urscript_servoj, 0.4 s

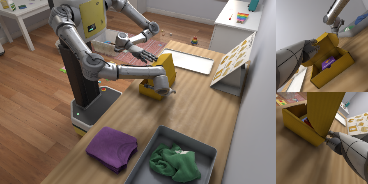R joints 65 38 -69 69 104 -60 -57, 712 -150 786, 0 -9 -100, 1 100 -9, 40, tips 30 104 101, 29 155 105, 4 166 110, -19 156 105. L joints 45 30 -89 130 -25 -99 91, 495 -3 891, 51 -8 -85, -84 13 -52, 39, tips 30 -105 101, 29 -155 105, 4 -164 112, -19 -154 108. Torso joints 702. Base. Camera 993 -929 1633, -37 63 -68, 86 50 0
servoj([1.1320, 0.6713, -1.2042, 1.1988, 1.8093, -1.0433, -0.9998]) # right
rq_move(158) # right
set_thumb([0.030, 0.104, 0.101]) # right
set_index([0.029, 0.155, 0.105]) # right
set_middle([0.004, 0.166, 0.110]) # right
set_ring([-0.019, 0.156, 0.105]) # right
servoj([0.7868, 0.5280, -1.5520, 2.2607, -0.4431, -1.7351, 1.5800]) # left
rq_move(160) # left
set_thumb([0.030, -0.105, 0.101]) # left
set_index([0.029, -0.155, 0.105]) # left
set_middle([0.004, -0.164, 0.112]) # left
set_ring([-0.019, -0.154, 0.108]) # left
set_torso([0.702])
set_base([0.000, 0.000, 0.0000])

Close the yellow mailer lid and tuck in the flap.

servoj([1.1425, 0.6726, -1.2244, 1.1956, 1.8268, -1.0324, -1.0045]) # right
set_thumb([0.031, 0.105, 0.102]) # right
servoj([0.8172, 0.5610, -1.4992, 2.1512, -0.3611, -1.5933, 1.6163]) # left
rq_move(158) # left
set_thumb([0.030, -0.105, 0.102]) # left
set_index([0.029, -0.155, 0.104]) # left
set_middle([0.004, -0.166, 0.109]) # left
set_ring([-0.019, -0.155, 0.107]) # left
set_base([0.000, 0.000, -0.0001])
